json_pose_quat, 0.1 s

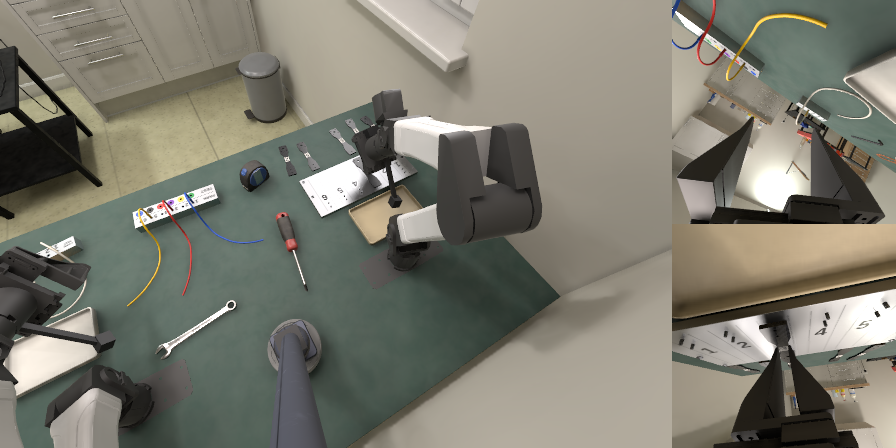R 302 -358 28, 60 -1 -80, 0 100 -2, 13. L 281 306 119, 84 -7 -54, -16 92 -36, 75. Camera -102 -32 629, 44 -24 -87, -49 -87 0
{"right": {"position": [0.302, -0.358, 0.028], "rotation": [0.314, -0.003, 0.949, -0.008], "gripper": 0.013}, "left": {"position": [0.281, 0.306, 0.119], "rotation": [0.465, -0.158, 0.862, -0.125], "gripper": 0.075}}

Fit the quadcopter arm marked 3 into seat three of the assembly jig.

{"right": {"position": [0.302, -0.358, 0.027], "gripper": 0.003}}
